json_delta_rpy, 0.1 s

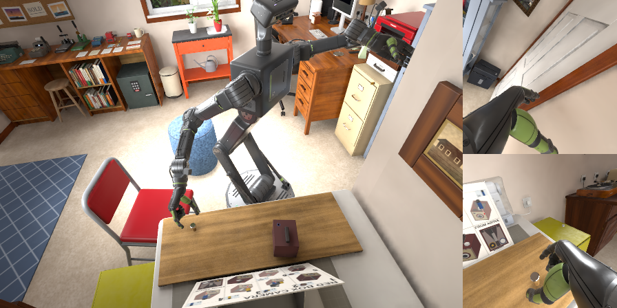R 73 -646 86, 68 -6 -73, -9 -100 0, 44, tips 15 6 124, 15 87 126, 7 44 74, -10 40 66, -21 39 59. L 537 125 553, 73 -65 -20, -60 -75 26, 96, tips 15 12 123, 21 -106 124, 4 -106 125, -13 -107 122, -28 -104 102. Base. Camera 578 -901 939, -48 53 -69, 79 61 -8

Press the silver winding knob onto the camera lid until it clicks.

{"right": {"position": {"x": 2.5, "y": -0.2, "z": -6.6}, "grip": 0.29, "index": {"index_x": 0.0, "index_y": -1.2, "index_z": 0.0}}}
